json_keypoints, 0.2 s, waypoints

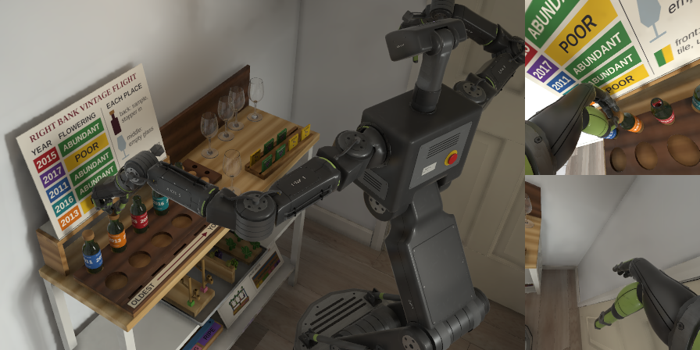R 361 -334 331, 0 0 -100, 96 -27 0, 96, tips 15 -12 123, 21 106 124, 4 106 125, -13 107 122, -28 104 102. L 364 713 170, 3 2 -100, -85 -52 -4, 4, tips 14 -39 122, 23 -60 125, 6 -55 123, -10 -40 63, -21 -39 56. Base. Camera -748 1101 1256, 60 -47 -65, -59 -81 4
{"right": {"points": [360.6, -334.7, 450.9, 305.3, -318.7, 330.7, 417.0, -350.0, 331.1], "thumb": [15.0, -12.0, 123.1], "index": [21.1, 105.7, 124.2], "middle": [4.0, 106.3, 125.3], "ring": [-12.5, 106.7, 121.6], "little": [-28.1, 104.4, 102.2]}, "left": {"points": [360.1, 710.3, 290.1, 353.8, 706.6, 169.7, 374.0, 718.9, 170.6], "thumb": [13.6, -39.2, 122.2], "index": [23.5, -60.5, 125.2], "middle": [5.9, -55.2, 122.5], "ring": [-9.8, -39.9, 62.5], "little": [-20.7, -39.0, 56.1]}, "base": [0.0, 0.0, 0.000]}

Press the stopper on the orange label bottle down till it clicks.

{"right": {"points": [362.5, -332.1, 451.3, 307.0, -316.4, 331.2, 418.7, -347.7, 331.5]}, "left": {"points": [360.4, 712.9, 280.5, 353.9, 709.8, 160.3, 371.0, 720.2, 160.8], "thumb": [16.1, -45.7, 120.7], "index": [22.4, -55.0, 123.7], "middle": [5.9, -55.8, 123.0], "ring": [-9.9, -39.9, 59.8], "little": [-20.3, -39.0, 53.8]}, "base": [0.0, 0.1, 0.000]}
